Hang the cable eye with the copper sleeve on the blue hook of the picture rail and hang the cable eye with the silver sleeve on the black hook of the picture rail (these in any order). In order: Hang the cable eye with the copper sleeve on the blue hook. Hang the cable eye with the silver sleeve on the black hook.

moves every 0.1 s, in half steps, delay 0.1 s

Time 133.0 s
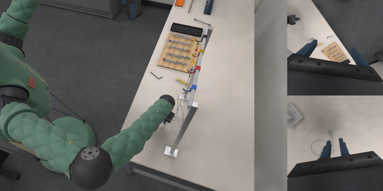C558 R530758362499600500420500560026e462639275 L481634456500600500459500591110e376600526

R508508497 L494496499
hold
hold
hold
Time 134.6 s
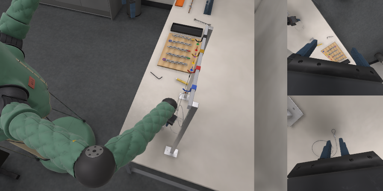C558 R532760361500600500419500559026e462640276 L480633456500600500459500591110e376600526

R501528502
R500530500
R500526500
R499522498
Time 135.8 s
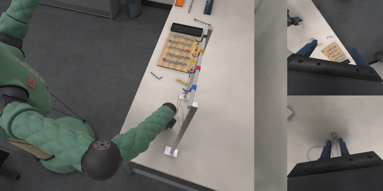C558 R533772361500600500419500559026e466643281 L480633456500600500459500591110e376600526

R497496502
R497494502500500500474
hold
R497494500
hold
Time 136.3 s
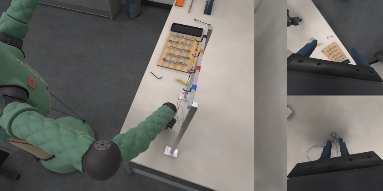C558 R533772361500600500419500559016e466643281 L481634456500600500459500591110e376600526

hold
hold
hold
L497498502
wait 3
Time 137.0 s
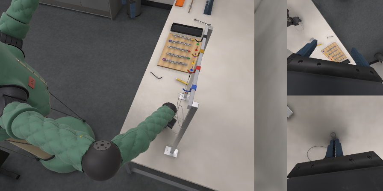C558 R533771361500600500419500559005e466643280 L480634456500600500459500591110e376600526

R496480501 L491496512
R488468507 L487496522
R462470523 L477496542e492512519
R437480540 L469498558e480512530
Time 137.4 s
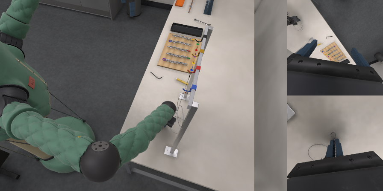C558 R530767363500600500419500559005e465640280 L478633460500600500459500591110e373600529

R419484551 L464498572e476518538
R411482555 L464498575e474520539
R422458546498498501500 L468498567e478520534
R441426535497494502500 L474496552e485516524
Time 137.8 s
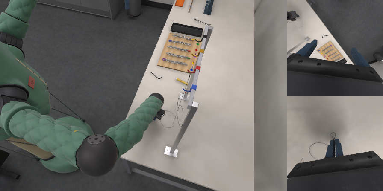C558 R513762374500600499419501558005e463633283 L472634476500600500459500591110e364603539

R460400520490482507500 L481496532
R474386509483468510500 L486496518
R485382506478458511500 L493496510
R486382511474452512500
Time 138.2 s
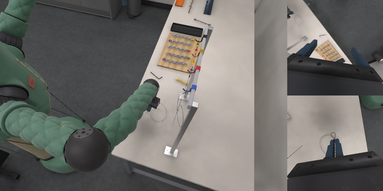C558 R507739377496599488408501539005e459622284 L469633481500600500459500591110e360604542

R486384518472450509500
R488384524469450506500e507470552
R492382529470448503500e511482552
R497388532471450502500e514490552 L494496499
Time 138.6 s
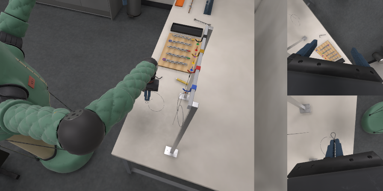C558 R505718381499595469400501507005e457614291 L469633481500600500459500591110e361604542

R499390538470450497500e507478562
R502396543471448494500e500464570
R505396546473448490500e505478556
R506400548476448488500e502482546
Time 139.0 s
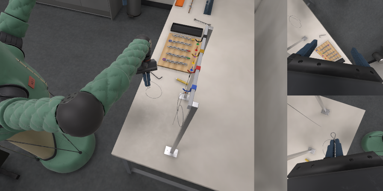C558 R505692391519585451407501464005e456606303 L469633481500600500459500591110e360604542

R510402547478446484500e490468543 L497498500
R511402544481446482500e482460536
R512400546482446479500e485472524
R515400546482448476500e494486515
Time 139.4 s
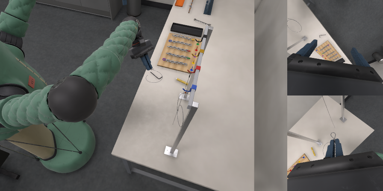C558 R508671401550573453429503429005e451598308 L469633481500600500459500591110e361604542

R522402546482450476500e497494510
R534402545484454475500e496494508
R549408536485458474500e509512498
R561418524488464477500e520526490 L497498500
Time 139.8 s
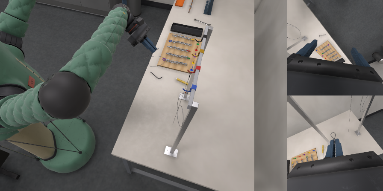C558 R516651411576556467458503409005e450596307 L469633481500600500459500591110e361604542

R573432510490474483500e518524494
R578444501493484488500e514516505
R575458493497492492500e520522507
R568472487e535542504
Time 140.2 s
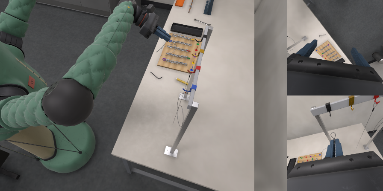C558 R531639412584548474471500404005e451598304 L469634481500600500459500591110e361604542

R549484486e532542503
R532490486e520526507
R511492494499500498500e512512513
Re509506516
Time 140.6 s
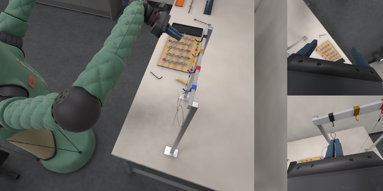C558 R541636409584547474471500404005e455604303 L469634481500600500459500591110e360604542

hold
hold
hold
hold
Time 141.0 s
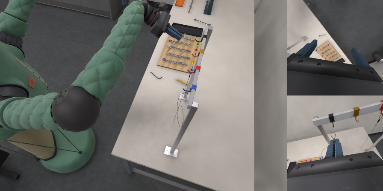C558 R540636409585547474471500404005e455604303 L469633481500600500459500591110e360604542

hold
hold
hold
hold
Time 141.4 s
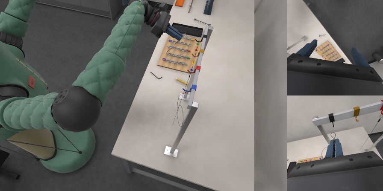C558 R541636409585547474471500404005e455604303 L469633481500600500459500591110e361604542

L496496501
R497496502 L493494500
hold
R496496501
hold
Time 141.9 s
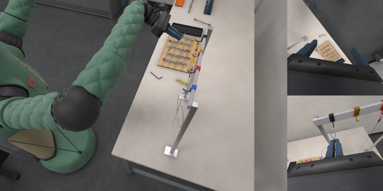C558 R541636410585547474471500404005e455604303 L469633481500600500459500591110e360604542

hold
R502498499
R509498496
R521500492
R532500489
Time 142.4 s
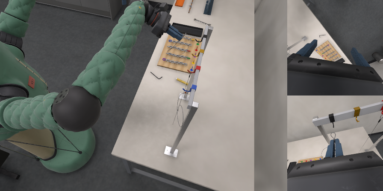C558 R542636409585547474471500404005e455604303 L469633481500600500459500591110e360604542

R536502488
R533504488
R526506488e518522511
R517508492e518522511 L496496501
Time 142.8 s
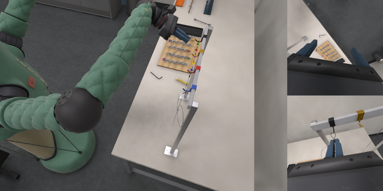C558 R550638406584547474471500404005e456607302 L469633481500600500459500591110e360604542

R514510495
R511508494
R509508496
R509506498
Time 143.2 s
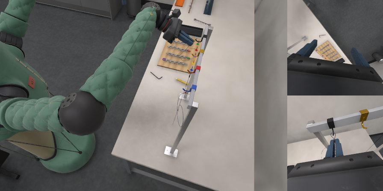C558 R554640405585547474471500404005e457608302 L469633481500600500459500591110e360604542

R507504500
R504502499
hold
R497496500
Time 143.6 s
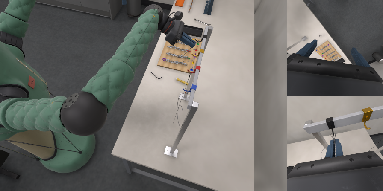C558 R556642404585547474471500404005e458609302 L469633481500600500459500591110e360604542

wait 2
R496496501500500500540
R496496501500500500540
R496496501500500500540
R497496500500500500538
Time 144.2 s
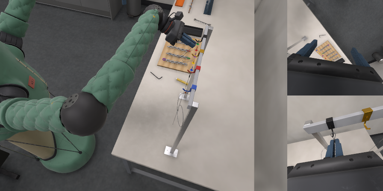C558 R556642404585547474471500404013e458609302 L469633481500600500459500591110e360604542

hold
hold
R494496502
R484494505
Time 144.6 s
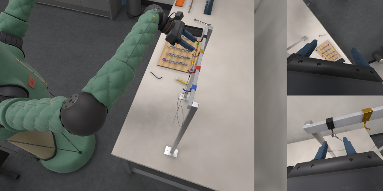C558 R556642404584547474471500404051e458609302 L469633481500600500459500591110e360604542

R470492510
R448486517e502496516
R425480524e500490517
R412478526e497484520
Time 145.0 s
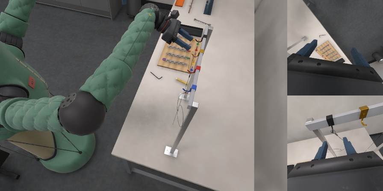C558 R550641406585547474471500404051e457608302 L469633481500600500459500591110e360604542

R410480527e494482522
R418482527e494484525
R431484525e496486525
R454488515
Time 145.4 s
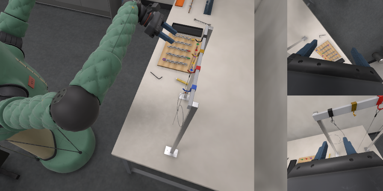C558 R532637412585547475471500404051e454603303 L468633481500600500459500591110e360604542

R470492507
R484494502
hold
hold
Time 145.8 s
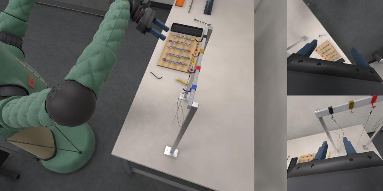C558 R525636414585547474471500404051e452600304 L469633481500600500459500591110e360604542

hold
hold
hold
hold
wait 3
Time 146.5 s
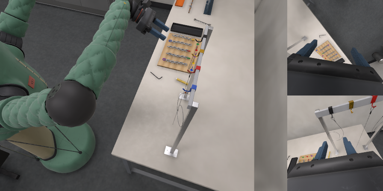C558 R525636414584547474471500404051e452600304 L469633481500600500459500591110e360604542

hold
hold
hold
hold
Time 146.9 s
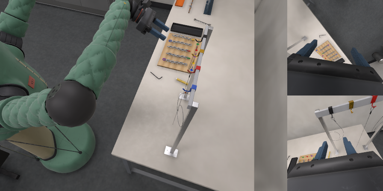C558 R525636414584547474471500404051e452600304 L469633481500600500459500591110e360604542

hold
hold
hold
hold
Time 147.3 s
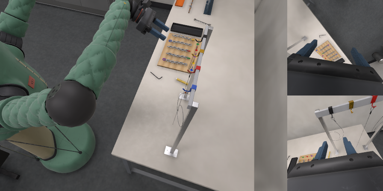C558 R525636414584547474471500404051e452600304 L469633481500600500459500591110e360604542

done
